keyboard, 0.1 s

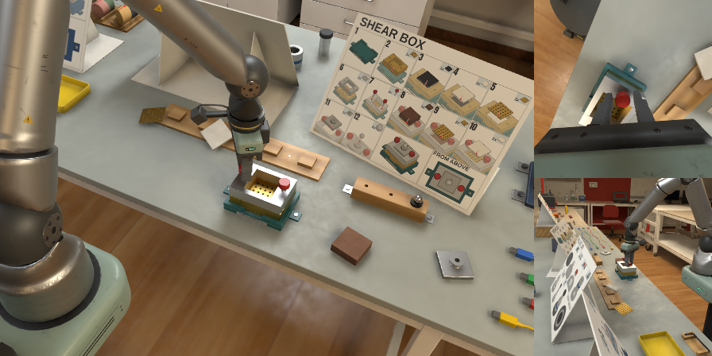R -13 715 703, 0 100 0, -19 0 98, 34. Base. Camera 802, 3 73 69, 100 -5 0

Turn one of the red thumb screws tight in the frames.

> q12
